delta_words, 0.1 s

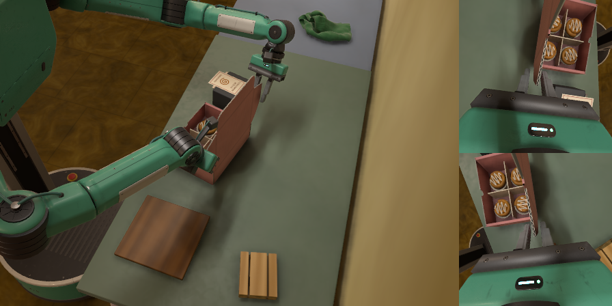R -24 949 695, 26 86 43, 86 -1 -51, 21. L 134 949 958, -25 87 -43, -86 1 51, 24. Base. Camera 1113, 4 79 61, 100 -4 0

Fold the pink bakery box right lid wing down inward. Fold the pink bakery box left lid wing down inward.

R right 0 tipaway 0 close 3 L right 0 tipaway 0 close 3 B500500500
